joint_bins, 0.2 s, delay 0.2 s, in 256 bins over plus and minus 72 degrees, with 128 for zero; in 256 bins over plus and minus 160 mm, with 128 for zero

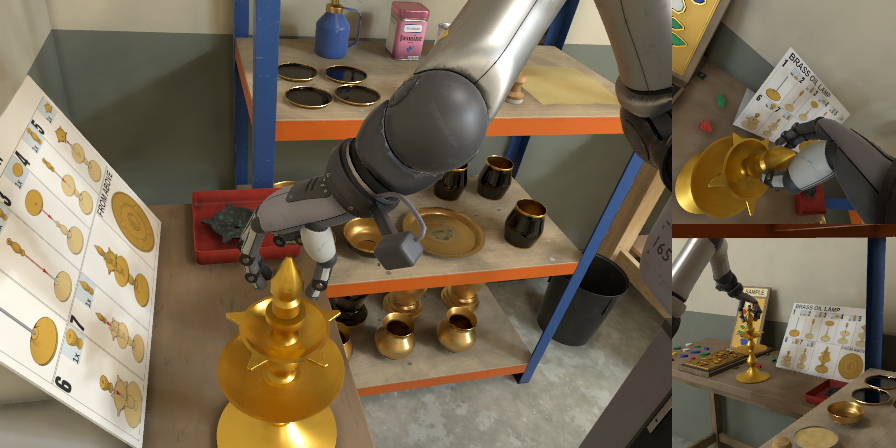R joints 142 -1 42 93 -72 -55 95, 533 38 245, 0 -1 -100, 94 -34 0, 34, tips 12 15 105, 20 62 105, 5 62 105, -9 36 47. Torso joints 768. Base. Camera 549 392 578, -12 -79 -60, -99 7 10

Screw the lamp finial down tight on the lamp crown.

113 145 142 124 138 131 70 112 128 128 128 128 128 128 128 128 128 128 127 130 128 128 128 128
